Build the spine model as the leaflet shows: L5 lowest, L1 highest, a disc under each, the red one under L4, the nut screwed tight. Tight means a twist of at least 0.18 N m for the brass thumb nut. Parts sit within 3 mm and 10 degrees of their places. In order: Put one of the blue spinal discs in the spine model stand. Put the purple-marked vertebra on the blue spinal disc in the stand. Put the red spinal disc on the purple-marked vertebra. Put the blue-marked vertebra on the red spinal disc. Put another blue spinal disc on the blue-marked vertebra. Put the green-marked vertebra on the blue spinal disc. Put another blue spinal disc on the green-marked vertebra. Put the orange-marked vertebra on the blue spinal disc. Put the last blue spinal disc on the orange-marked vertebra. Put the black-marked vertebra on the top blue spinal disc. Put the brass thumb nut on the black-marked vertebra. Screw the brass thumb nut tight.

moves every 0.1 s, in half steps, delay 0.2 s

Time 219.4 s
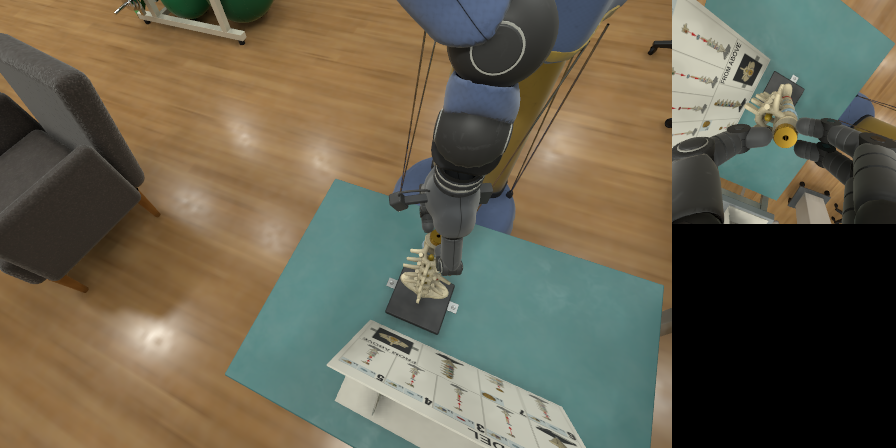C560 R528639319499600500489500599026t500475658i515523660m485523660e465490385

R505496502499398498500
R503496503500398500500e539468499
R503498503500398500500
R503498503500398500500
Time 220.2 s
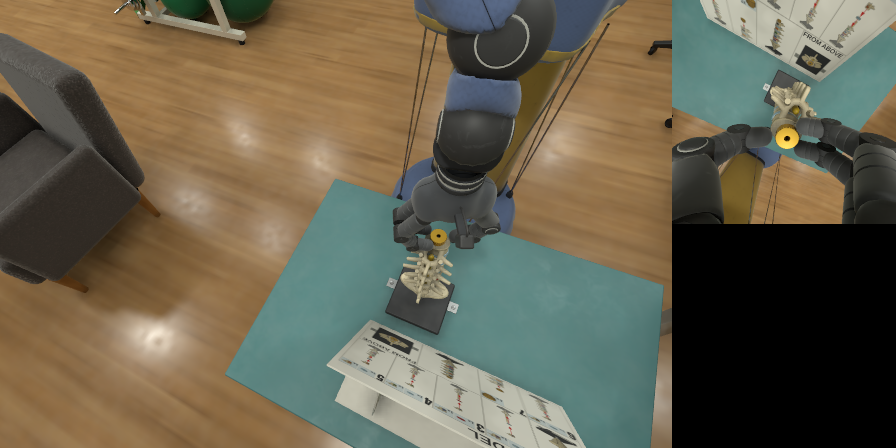C560 R529639320499600500400499495026t500475658i515523660m485523660e483475386

R501498502499400498500
R503496501500398500500
R503498501500418500500
R501498502500456500500
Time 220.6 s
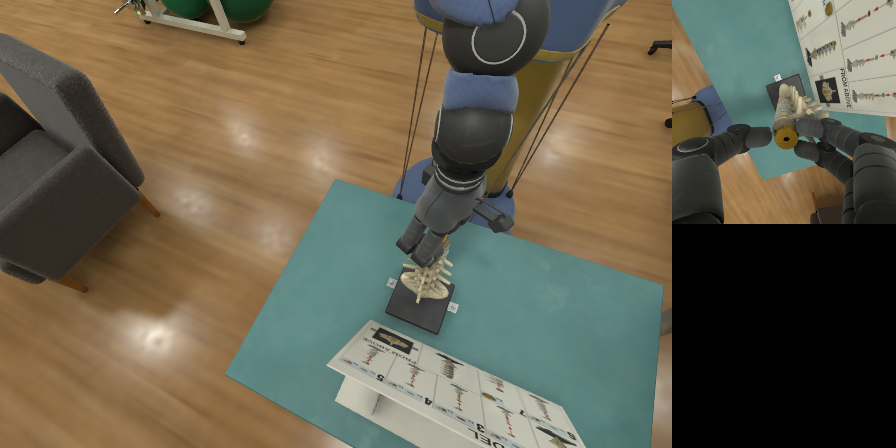C560 R528639320500600500431500427026t500475658i515523660m485523660e493469387

hold
hold
R503498501
Rt500505500i500495500m500495500
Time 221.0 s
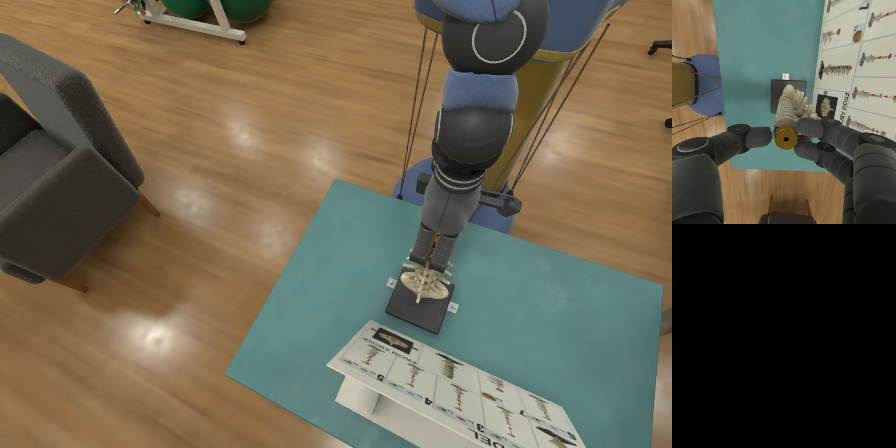C560 R528639320500600500455500411026t500475658i515523660m485523660e498467387

R504498500500502500500e488510497
R503498501t500505500i500495500m500494500e476514495
R503498501500502500500t500503500i500495500m500500499e472516495
R503498501t500500499i500499499m500497498e472518496
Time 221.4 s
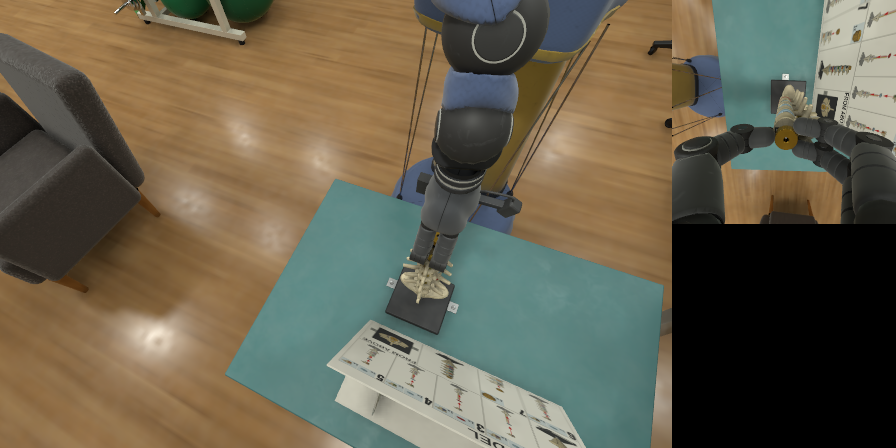C560 R528639320500600500454500411019t500479658i515519660m485521661e497467387

R503498501500502500500t500505496i500495497m500493496e472518496
R503498501t500508495i500493496m500490496e474518496
R503498501501502502500e473518494
R503498501501522502500t500509496i500493497m500490496e468522496
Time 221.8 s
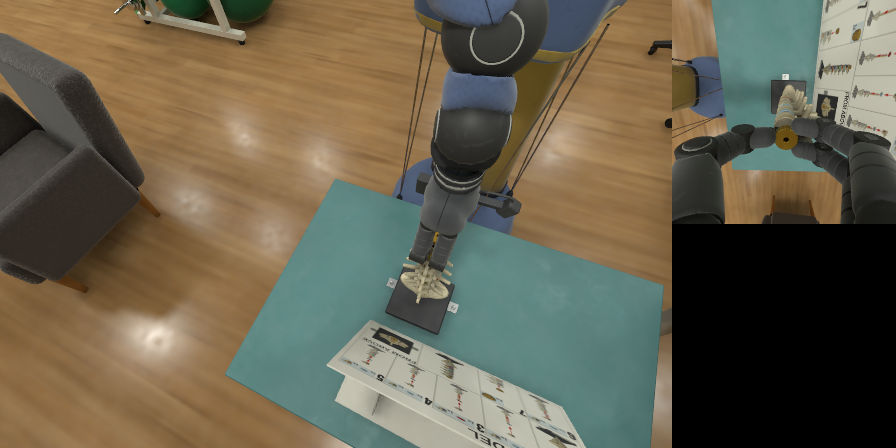C560 R528639320500600500453500412016t500480658i515517660m485520660e491470387

R503498501500560500500t500510495i500492496m500489495
R504498500500590500500t500511494
R503496501500602500500i500492496m500488495
R503498501501602502500t500512494i500491496e461534495
